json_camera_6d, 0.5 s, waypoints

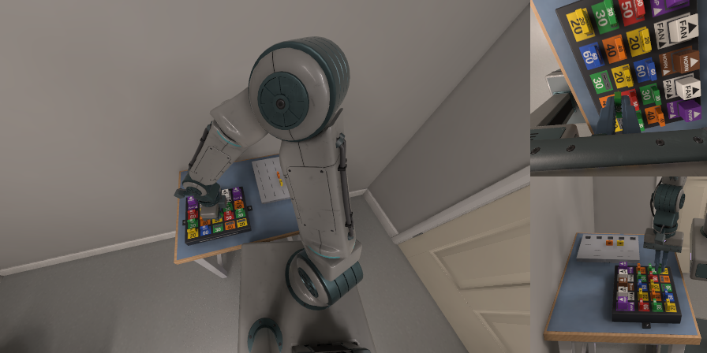R -172 138 650, 0 58 81, -4 -81 58, 8. Camera 710, 0 -59 -81
{"arm": {"position": [-0.172, 0.138, 0.650], "rotation": [-0.999, 0.035, -0.023, -0.042, -0.812, 0.582], "gripper": 0.008}}

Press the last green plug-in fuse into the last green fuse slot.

{"arm": {"position": [-0.187, 0.175, 0.664], "rotation": [-0.972, 0.189, -0.137, -0.233, -0.789, 0.568], "gripper": 0.000}}
